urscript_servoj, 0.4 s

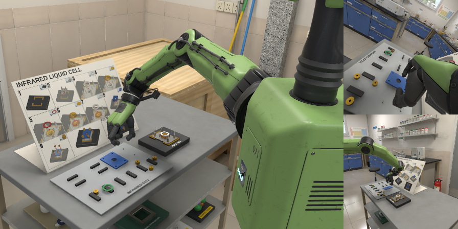R joints -57 102 56 67 68, 343 -569 62, -7 13 -99, 69 72 5, 20, tips 17 23 106, 17 71 108, 6 43 74, -10 40 66. Torso joints 706. Base. Camera 321 457 658, -12 -90 -42, -99 10 7
servoj([-0.9954, 1.7766, 0.9843, 1.1701, 1.1894])
rq_move(203)
set_thumb([0.017, 0.023, 0.106])
set_index([0.017, 0.071, 0.108])
set_middle([0.006, 0.043, 0.074])
set_ring([-0.010, 0.040, 0.066])
set_torso([0.706])
set_base([0.000, 0.000, 0.0000])

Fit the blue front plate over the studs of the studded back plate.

servoj([-1.0049, 1.8251, 1.0355, 1.1075, 1.2205])
set_thumb([0.017, 0.022, 0.107])
set_index([0.016, 0.071, 0.108])
set_middle([0.006, 0.044, 0.074])
set_ring([-0.010, 0.041, 0.065])
set_base([0.000, 0.000, -0.0002])
